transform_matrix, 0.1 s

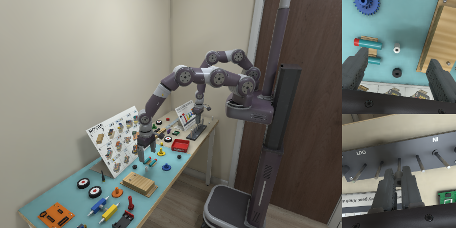R 378 -56 97, 0 0 -100, -1 100 0, 13. L 443 520 121, 0 0 -100, 1 100 0, 90. Base. Camera -64 1141 684, 46 -80 -38, -87 -49 -1
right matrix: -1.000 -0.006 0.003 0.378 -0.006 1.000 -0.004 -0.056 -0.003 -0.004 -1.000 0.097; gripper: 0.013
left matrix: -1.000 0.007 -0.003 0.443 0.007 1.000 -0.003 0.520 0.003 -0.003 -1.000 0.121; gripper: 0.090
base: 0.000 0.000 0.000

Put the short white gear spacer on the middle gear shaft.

right matrix: -1.000 -0.006 0.003 0.378 -0.006 1.000 -0.002 -0.056 -0.003 -0.002 -1.000 0.091; gripper: 0.000
left matrix: -1.000 0.007 -0.003 0.443 0.007 1.000 -0.002 0.520 0.003 -0.002 -1.000 0.121
